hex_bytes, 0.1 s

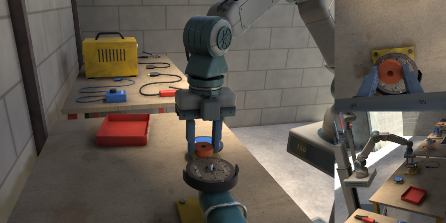R 73 285 531, 1 100 0, 99 0 17, 41. Camera 424, 0 36 93, 100 1 0

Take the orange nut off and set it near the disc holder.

8C37CC7F1800800800B88
